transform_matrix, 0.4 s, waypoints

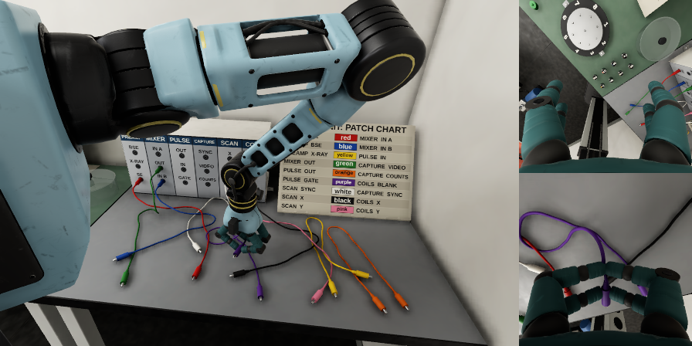R 171 -410 49, 4 -3 -100, -82 -57 -1, 0, tips 19 -5 107, 19 6 107, -19 11 107, -19 -10 107. L 547 106 361, 0 0 -100, 29 -96 0, 112, tips 19 66 131, 19 -66 131, -19 -66 131, -19 66 131. Base. Camera -256 -198 520, 76 -44 -48, -49 -87 3
right matrix: 0.567 -0.823 0.037 0.171 -0.822 -0.568 -0.030 -0.410 0.046 -0.014 -0.999 0.049; gripper: 0.000; thumb: 0.019 -0.005 0.107; index: 0.019 0.006 0.107; middle: -0.019 0.011 0.107; ring: -0.019 -0.010 0.107
left matrix: 0.956 0.293 -0.003 0.547 0.293 -0.956 0.000 0.106 -0.003 -0.001 -1.000 0.361; gripper: 0.112; thumb: 0.019 0.066 0.131; index: 0.019 -0.066 0.131; middle: -0.019 -0.066 0.131; ring: -0.019 0.066 0.131
base: 0.000 0.000 0.000

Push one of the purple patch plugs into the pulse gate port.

right matrix: -0.182 -0.983 0.016 0.241 -0.982 0.181 -0.043 -0.359 0.039 -0.024 -0.999 0.057; thumb: 0.019 0.004 0.099; index: 0.019 -0.008 0.094; middle: -0.019 -0.003 0.095; ring: -0.019 0.005 0.095
left matrix: 0.956 0.293 -0.004 0.547 0.293 -0.956 0.000 0.106 -0.004 -0.001 -1.000 0.361
